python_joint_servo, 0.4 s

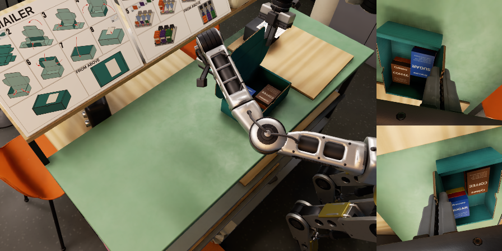R joints 99 21 -91 58 110 -86 -50, 567 -85 165, -1 31 -95, -100 3 2, 2. L joints 85 26 -59 55 86 -104 -62, 575 181 166, -3 -31 -95, 100 -3 -3, 2. Torso joints 384. Base. Camera 183 797 925, 38 -44 -81, -76 -65 0
right.servo_j([1.722, 0.362, -1.586, 1.020, 1.925, -1.496, -0.871])
right.gripper.move(0.002)
left.servo_j([1.475, 0.458, -1.028, 0.966, 1.505, -1.811, -1.084])
left.gripper.move(0.002)
torso.move(0.384)
base.move(0.000, 0.000, 0.000)

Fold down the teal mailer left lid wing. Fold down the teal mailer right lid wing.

right.servo_j([1.749, 0.404, -1.628, 1.121, 1.924, -1.427, -0.677])
right.gripper.move(0.000)
left.servo_j([1.445, 0.507, -1.010, 1.081, 1.495, -1.779, -0.887])
left.gripper.move(0.000)
